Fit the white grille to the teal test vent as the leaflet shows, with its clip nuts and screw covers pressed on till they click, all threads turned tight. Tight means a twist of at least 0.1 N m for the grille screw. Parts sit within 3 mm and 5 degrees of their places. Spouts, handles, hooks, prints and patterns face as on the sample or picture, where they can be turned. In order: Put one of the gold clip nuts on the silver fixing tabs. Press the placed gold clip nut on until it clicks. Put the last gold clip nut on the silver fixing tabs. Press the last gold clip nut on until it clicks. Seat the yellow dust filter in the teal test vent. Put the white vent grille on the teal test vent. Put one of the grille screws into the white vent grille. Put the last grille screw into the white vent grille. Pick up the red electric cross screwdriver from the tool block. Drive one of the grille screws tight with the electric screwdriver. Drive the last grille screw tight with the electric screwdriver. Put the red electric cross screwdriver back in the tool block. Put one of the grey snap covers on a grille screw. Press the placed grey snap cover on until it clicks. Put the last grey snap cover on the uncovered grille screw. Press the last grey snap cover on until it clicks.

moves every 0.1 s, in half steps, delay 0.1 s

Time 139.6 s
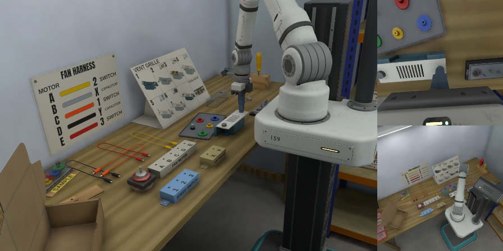C524 R549638604500600499556501583001e559494571

R484434479502500500540
R477432468500500500540
R475440464500500500540
R479454466500500500540
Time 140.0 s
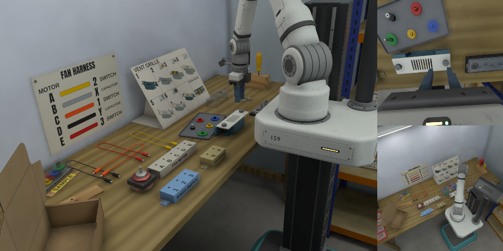C524 R546625599500600500556500583037e560485561

R488476481500500500540
R495492492500500500540
R500500500500500500540
R500500500500500500540
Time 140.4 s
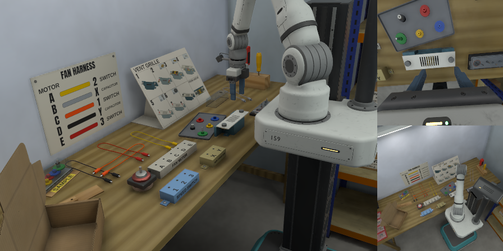C524 R544620595500600500556500583073e559480555

R500500500500500500532
hold
hold
hold
